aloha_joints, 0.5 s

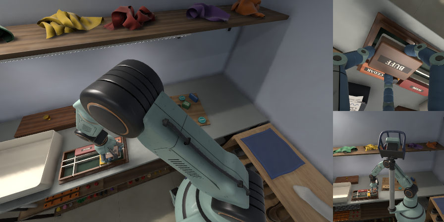R joints -49 41 100 -5 36 -37, 339 394 109, 0 1 -100, 1 100 1, 59, tips 0 -34 146, 33 19 146, -34 20 146. Torso joints 321. Base. Head -19 53. Camera 39 187 765, 57 -19 -80, -32 -95 0
[-0.850, 0.712, 1.744, -0.082, 0.633, -0.651, 0.41, 0.000, -0.034, 0.146, 0.033, 0.019, 0.146, -0.034, 0.020, 0.146, 0.321, 0.000, 0.000, 0.000, -0.323, 0.921]

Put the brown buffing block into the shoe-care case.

[-0.841, 0.714, 1.773, -0.088, 0.583, -0.663, 0.31, 0.000, -0.030, 0.145, 0.015, 0.015, 0.141, -0.016, 0.016, 0.141, 0.321, 0.000, 0.000, 0.000, -0.323, 0.921]
